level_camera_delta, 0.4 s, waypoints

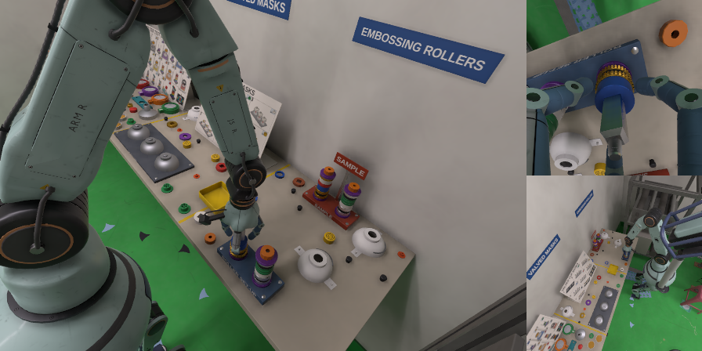R 2 592 424, 0 100 1, 11 -1 99, 52, tips 0 -34 146, 29 17 146, -29 17 147. Base. Camera 678, 7 65 76, 99 -11 0

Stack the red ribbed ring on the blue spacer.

R500488500500500500508t500497500i504502500m496502500
